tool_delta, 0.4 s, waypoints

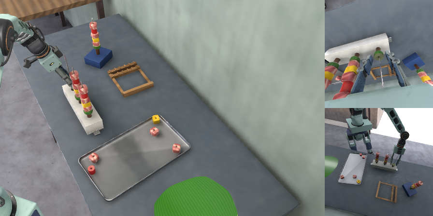R -382 935 1030, 32 93 18, -51 1 86, 47. Base. Camera 1042, 0 73 68, 100 -1 0

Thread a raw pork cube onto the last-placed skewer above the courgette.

R458499423 B500500500
